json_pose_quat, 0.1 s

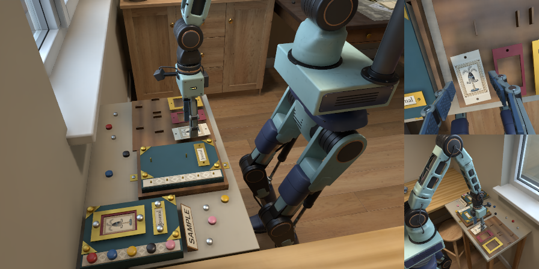R 390 -7 46, 0 0 -100, 4 -100 0, 69. Base. Camera 509 729 632, -16 -75 -65, -98 21 0
{"arm": {"position": [0.390, -0.007, 0.046], "rotation": [0.001, -1.000, -0.022, -0.001], "gripper": 0.069}, "base": [0.000, 0.000, 0.000]}

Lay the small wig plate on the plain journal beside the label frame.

{"arm": {"position": [0.390, -0.007, 0.033]}}
